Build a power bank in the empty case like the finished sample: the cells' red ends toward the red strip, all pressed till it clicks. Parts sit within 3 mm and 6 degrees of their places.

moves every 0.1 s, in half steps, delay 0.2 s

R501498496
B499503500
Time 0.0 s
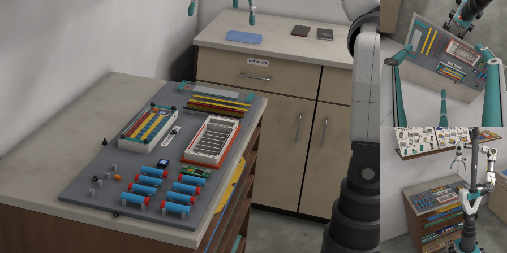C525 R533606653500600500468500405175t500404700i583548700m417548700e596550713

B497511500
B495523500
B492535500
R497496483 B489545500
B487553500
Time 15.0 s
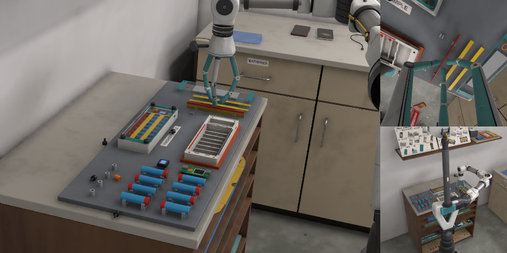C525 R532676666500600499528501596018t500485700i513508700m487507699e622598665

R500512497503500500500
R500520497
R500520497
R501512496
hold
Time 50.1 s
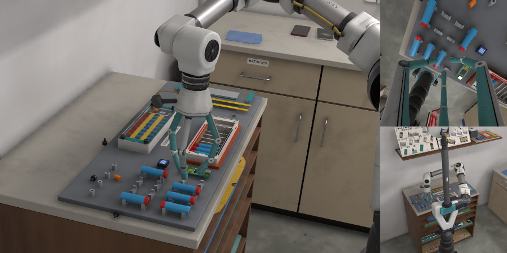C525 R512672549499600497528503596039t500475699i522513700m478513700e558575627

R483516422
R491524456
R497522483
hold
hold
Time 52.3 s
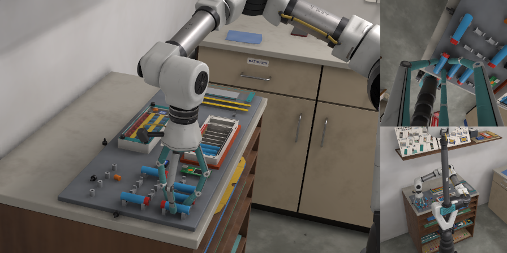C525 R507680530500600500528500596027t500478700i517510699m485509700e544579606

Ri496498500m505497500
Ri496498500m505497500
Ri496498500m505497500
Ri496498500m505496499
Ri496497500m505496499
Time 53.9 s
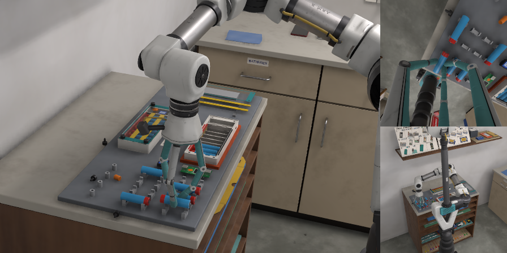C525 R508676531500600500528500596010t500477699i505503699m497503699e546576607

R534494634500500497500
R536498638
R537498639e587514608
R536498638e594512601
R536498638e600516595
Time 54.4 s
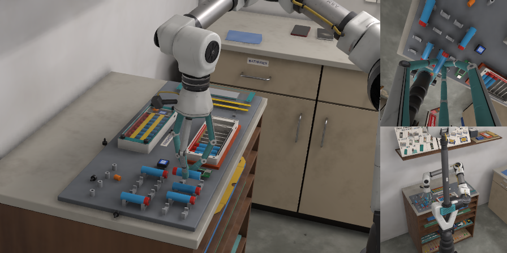C525 R514672556500600500528500596010t500477699i505503699m497503699e560575628

R536498638e605520588
R537498639e609524581
R537498636e609528573
R535500625e599530560
R529504608e584532547
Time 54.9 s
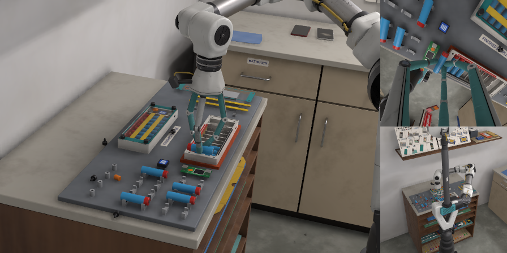C525 R522672587500600499528501596010t500477699i505503699m497503699e582578649

R518514574e557524531
R511522543
R503518514
R501510501
hold
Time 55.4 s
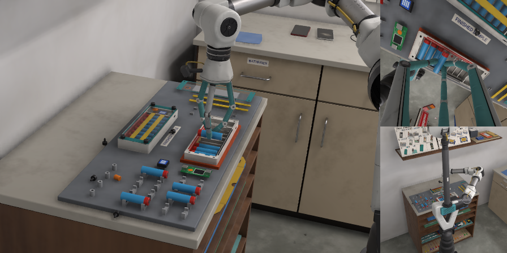C525 R527674609500600499528501596010t500477699i505503699m497503699e599584658

hold
hold
R503504497501504501500t500513497i486491494m514488493
R506510497501506501500t500511497i488493494m512490494
R506510497t500509498i490494496m510491495
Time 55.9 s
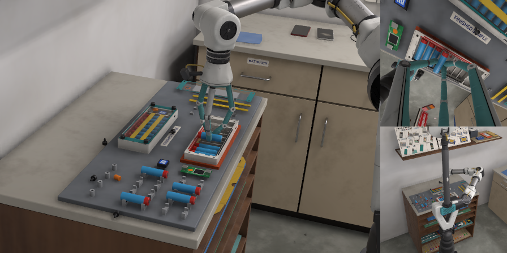C525 R528676610501600500528500596010t500477699i505503699m497503699e599584658

Rt500509498i491495496m509492496
Rt500508498i492495496m508492496
Ri493495497
Rt500507498i493496497m507493496
Rt500505499i495497498m505495498
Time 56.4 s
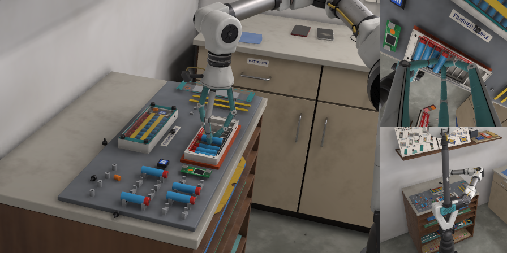C525 R528678609500600500531500595011t500477699i505503699m496503700e599585658

Rt500502499i498499499m502498499
R501496499t500499500i501500500m499500500
R501494499i501501500m499501500
R500492497499500501500t500499500i502501500m498501500
R499486493496500501500t500498500i502501500m498501500
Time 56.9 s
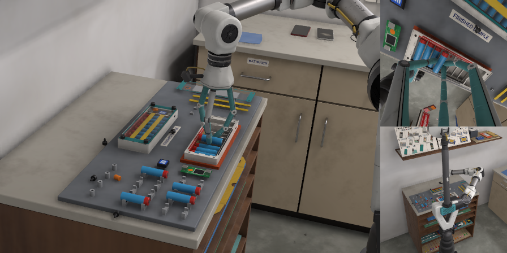C525 R528678610500600500531500595014t500475699i506504699m495504700e599585658

R496480487490498504500t500494500i508504500m493504500
R493480479483496505500t500493500i514508500m486508500
R491488470476496507500t500496500m486507500
R493500476480496505500t500501500
R497508486t500503500
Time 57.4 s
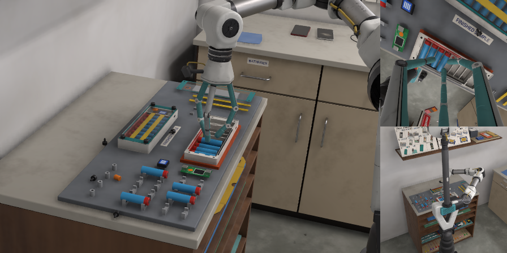C525 R527675607498600493529507595036t500468699i518510699m484510700e601586659

R500512494t500504500
R501512496t500504500
R500514497t500504500
R501518496
Ri501500501
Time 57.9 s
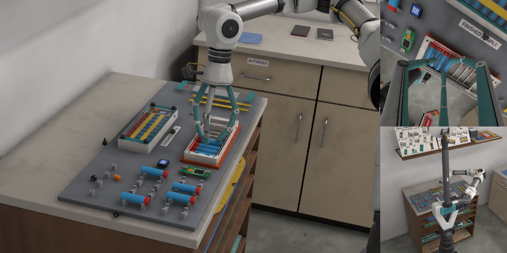C525 R526676604496599486528514595039t500473699i522513699m478513700e603589661

hold
Rm500499500
Ri501499501
hold
Rm500499501
hold
R501504496i501499502
R499490493
R492474486m500499501
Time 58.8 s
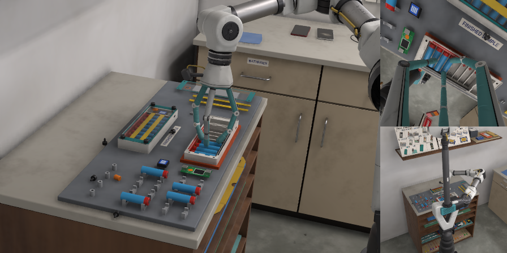C525 R526678604496599487528514595038t500475699i522513699m478513699e603589661

R471464461503500500500e462472481
R449462435507500499500i500500499e424458462
R425474405509500497500m500500499e384454437
R410488389510502496500
R403494379511502497500
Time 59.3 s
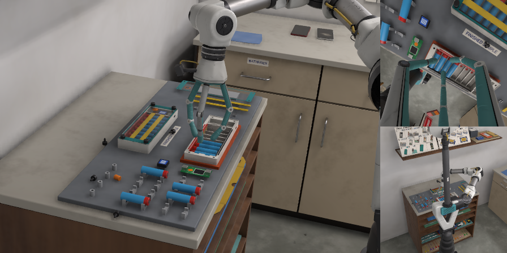C525 R520672598496599489528512595038t500475699i522512700m478512700e596585657

R406496380511502497500i499501500
R413498387510500499500
R423504402510500499500e403496402
R446516433
R470526460504500501500
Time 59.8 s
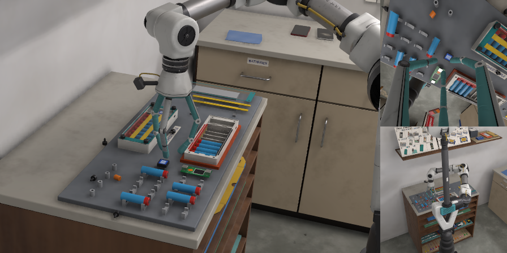C525 R499672573500600497529503596038t500475699i522513700m478512699e566579636

R489522483
hold
hold
hold
R504508499
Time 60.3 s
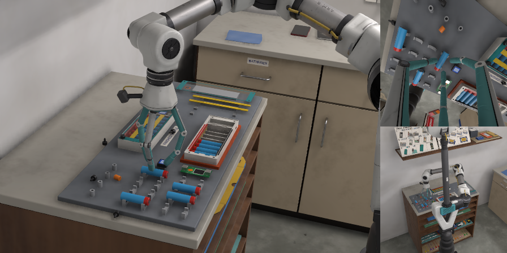C525 R493676567500600500529500596038t500475699i522513700m478512699e556580626

R504518499501498499500
R504526499
R501524499
R501516499
hold
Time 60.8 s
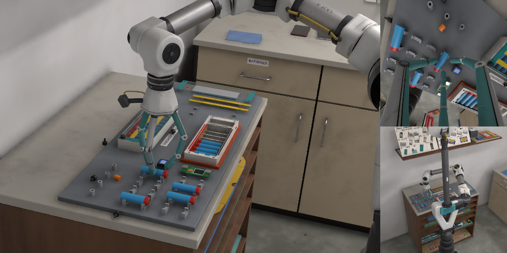C525 R494679567500600500528500596038t500475699i522513700m478512699e555581626

hold
hold
Rt500502500i497498499m502499500
Rt500504500i495497499m504498500
Rt500504500i496497500
Rt500499500i497498500m504498500
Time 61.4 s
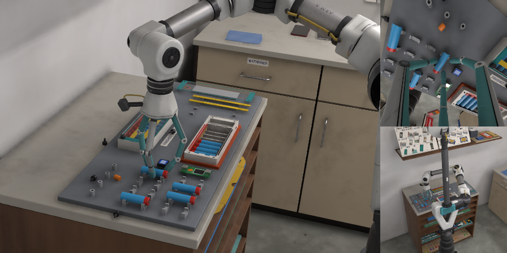C525 R494681567500600500528500596035t500476699i520512699m479512699e555582626

Rt500499500i497498500m504498500
Ri496498500m504498500
Ri496498500m504498500
Ri497498500m504498500
Ri496498500m504498500
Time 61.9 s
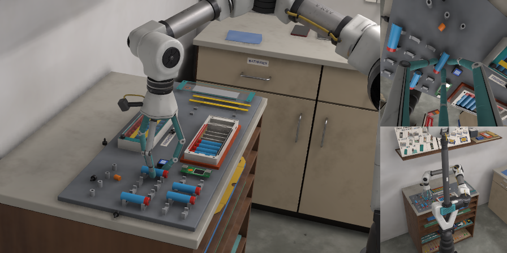C525 R494681567500600500528500596025t500476699i514508699m485508699e555582626

Ri497498500m504498500
Ri497498500m504498500
Ri496498500m504497500
Ri496498500m504497500
Ri496497500m504497500
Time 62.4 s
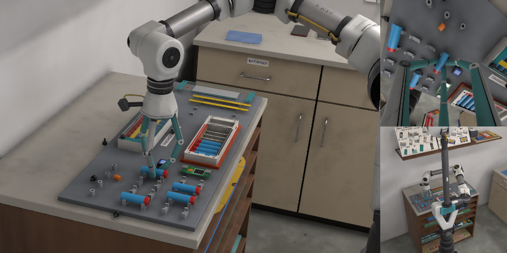C525 R494681567500600500528500596018t500476699i509506699m491506699e555582626

Ri496497500m505497500
Rt500502500i498498499m503498499
Rt500508498i492495496m508494496
Rt500514496i486491493m514491492
R501494496t500515495i484490492m516490491
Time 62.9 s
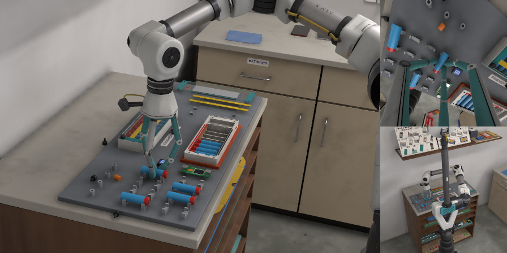C525 R494681567500600500528500596013t500476700i506504700m494504700e555582626

R503480497m516489492
R503462500501504501500i485490493m515489493
R508452509501520501500
R517452517500540500500
R528466532500570500500e535468525
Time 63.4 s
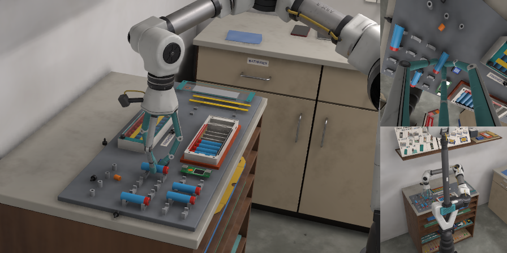C525 R494677567500600500529500596010t500478699i504504699m496504699e556581626

R536480543500594500500
R543492553500614500500
R546496556500622500500
R548498559500626500500e556476541
R548498559500626500500e557494548
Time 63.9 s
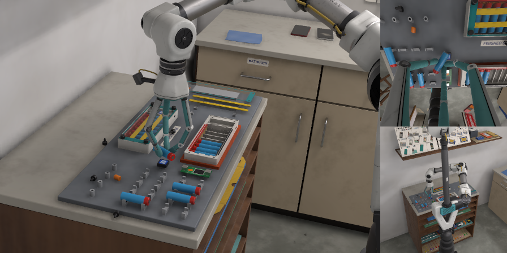C525 R501672576500600500580500560010t500478699i504504699m496504699e564574632

R550498557500626500500e558506552
R548498559499628499500e558524558
R547498557500628500500i485489493m514488493e560522553
R547498557500628500500e560526551
R547498557501626499500e561522546
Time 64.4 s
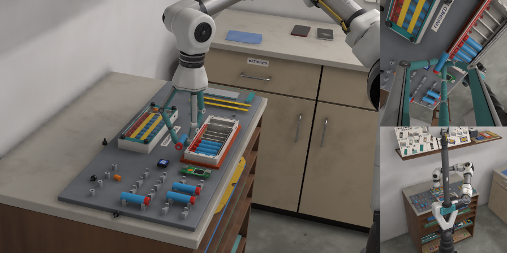C525 R511672589499600499595500469010t500478699i504504699m496504699e577573642

R547498557500626497500e567528549
R547496557500628497500e566530545
R549498556501624499500
R540500550501612499500e560530536
R536504540500592500500e549532528
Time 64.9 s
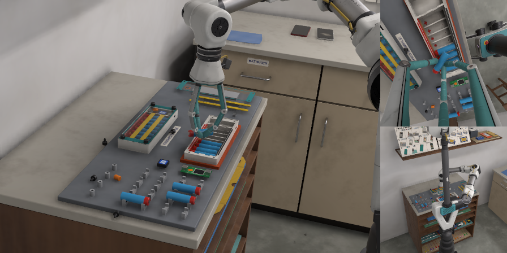C525 R522672603500600499528500404010t500477699i504503699m495503699e591578653

R522514526500564500500e534526520
R514524514501536499500
R507520504501516499500
Ri487489493m515488492
hold
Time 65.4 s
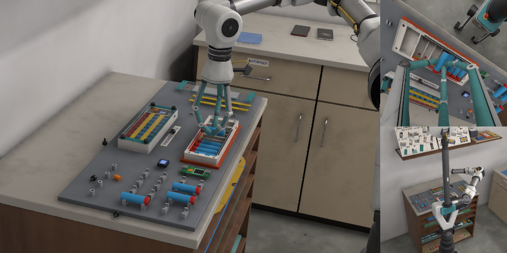C525 R528675610500600500473500404010t500477699i504503699m495503699e600583658

hold
R500498497
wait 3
R500498497
hold
hold
R500504497t500512497i490490494m511489494
R501510496500502500500t500510498i492492496m509491496
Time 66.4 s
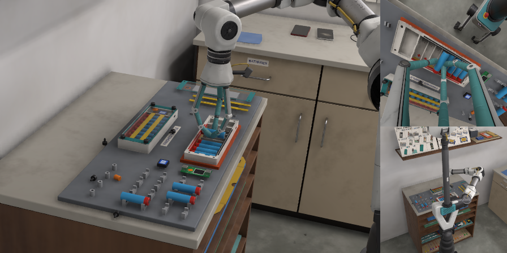C525 R528676610500600500472500404010t500477699i504503699m495503699e600583658

R501510496t500509498i493493497m507492496
Rt500509498i494494497m506493497
Rt500508498i495494497
Rm505494497
Ri496495498
Rt500506499i497496499m503495498
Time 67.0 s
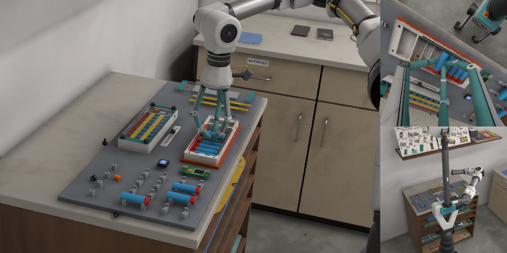C525 R528678610500600500471500404011t500476699i505503699m495502699e599584658

R500496497t500502500i499499500m501498500
Rt500499500i501500500m499500500
R500494497i501500500m499501500
R501492499501500501500t500499500i502501500m498501500
R503484503504500501500t500498500i502501500m498501500
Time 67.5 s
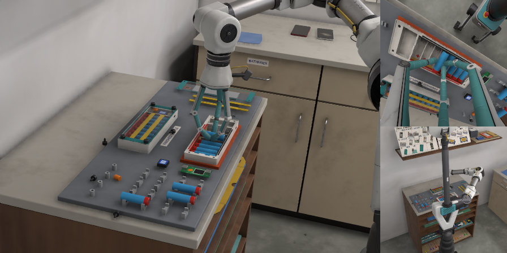C525 R527678610500600500471500404014t500474700i506503699m494503700e599584658

R506478509510500499500t500494500i506503500m494503500
R507480519517498495500t500493500i513507500m488507500
R508488526524498493500t500497500i513508500m487508500
R507500521520498495500t500501500
R507508510t500503500
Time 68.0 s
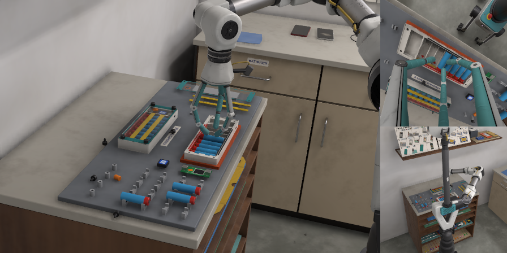C525 R528675613501600507472507404034t500467700i516509699m484509700e599582658

R504512501504500499500t500504500
R501514499t500504500
R500514497t500504500
R501518499
hold
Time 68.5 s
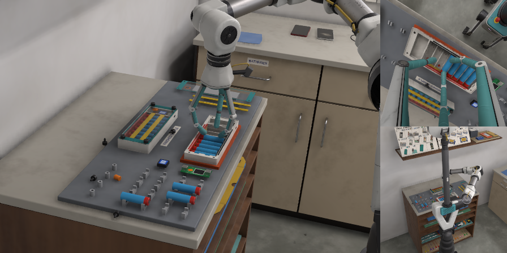C525 R529677615503599513472514405039t500472700i522513699m478513699e596581656

Ri501499501e503514506
hold
hold
Rm500500501
hold
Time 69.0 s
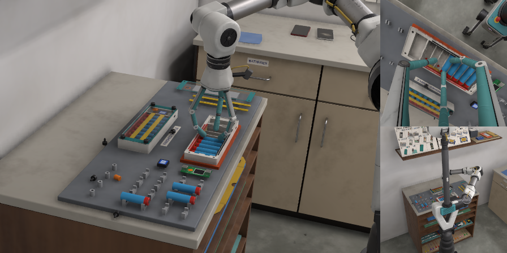C525 R529678615503599513472513405038t500474700i521513699m478513699e596582656

hold
R500490497i501500502
R500474489
R494464462500500500500i502500501
R486462428496500501500i500500499
R475474393
R470488374493500501500i499500499e420480452
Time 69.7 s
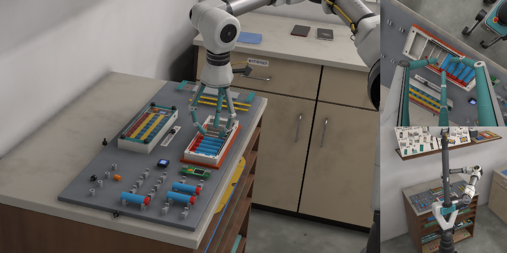C525 R528674612503599513472513405039t500474700i523513701m478513700e595581656

R469494361493500501500
R469496358491500503500
R467498357491500503500
R469500358491500503500
R467498359490500504500e422498428
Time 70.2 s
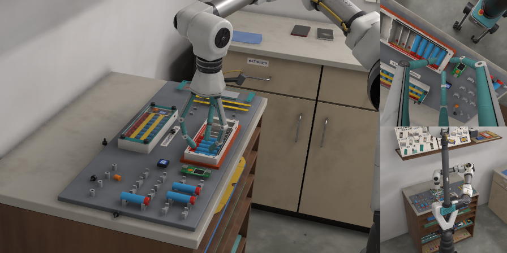C525 R521672584502600508472509404038t500474700i522513699m478513700e577576644

R469498361490500504500e428498425
R471500372491500503500e435500427
R477506389493500501500
R483518422
R492526455496500501500
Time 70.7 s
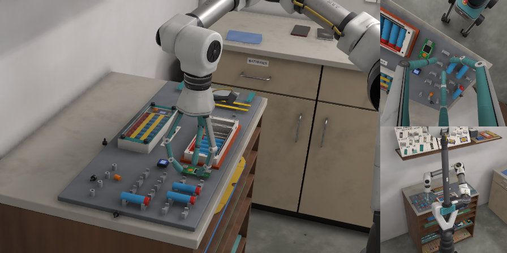C525 R513672554500600502472502404038t500474700i522513699m478513700e559575627

R499522482
R500510494
hold
hold
R501506499
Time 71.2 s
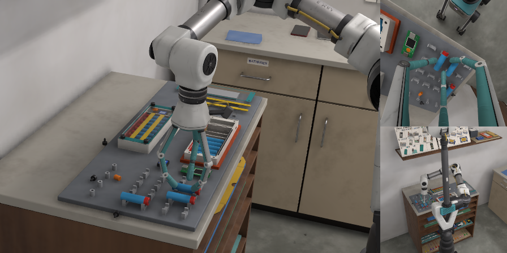C525 R512676546500600500472500404038t500474700i522513699m478513700e553577620

R501516499
R501524499
R501522499
R500514497
R500506497
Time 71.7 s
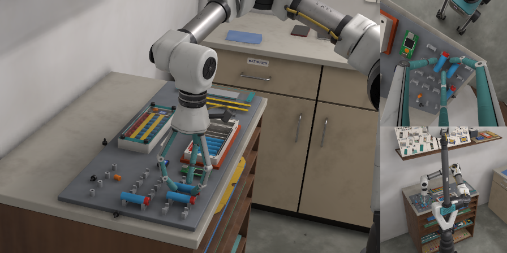C525 R512679546500600500472500404038t500474700i522513699m478513700e552579620

hold
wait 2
Rt500505500i496498500m505497500
hold
Rt500505500i496498500m505497500
Rt500500499i496498500m505497500
